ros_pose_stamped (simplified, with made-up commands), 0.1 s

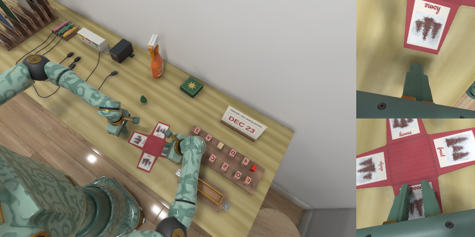R 500 -167 894, -20 54 -82, 94 35 0, 20. L 431 27 915, 0 -4 -100, -94 -35 1, 0. Base. Camera 337 -372 1734, 34 28 -90, 66 -75 1
right_pose: {position: {x: 0.5000, y: -0.1674, z: 0.8937}, orientation: {x: -0.542, y: -0.784, z: -0.173, w: 0.249}}
right_gripper: {position: 0.0200}
left_pose: {position: {x: 0.4313, y: 0.0275, z: 0.9145}, orientation: {x: 0.821, y: -0.571, z: 0.012, w: 0.015}}
left_gripper: {position: 0.0000}
base: {forward: 0.0000, left: 0.0000, turn_left: 0.000}

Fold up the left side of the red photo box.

right_pose: {position: {x: 0.4996, y: -0.1605, z: 0.8892}, orientation: {x: -0.543, y: -0.784, z: -0.171, w: 0.248}}
left_pose: {position: {x: 0.4295, y: 0.0303, z: 0.8961}, orientation: {x: 0.821, y: -0.571, z: -0.018, w: -0.005}}
